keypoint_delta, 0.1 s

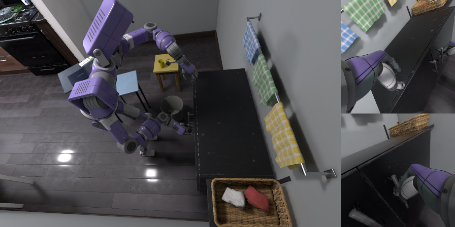R -15 1055 516, 70 64 30, 40 -1 -91, 0, tips 16 39 123, 21 48 125, 5 53 125, -13 51 122. L 5 828 776, 0 100 0, -86 0 52, 32, tips 15 -23 124, 21 -70 125, 4 -70 125, -13 -71 122. Base. Camera 1750, -13 84 52, 99 15 0

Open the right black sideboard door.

R497500500500498501500499501t504537479i497479488m500490495r502492496 L500500500503500498496500502t500500500i500500500m500500500r500500500 B500500500
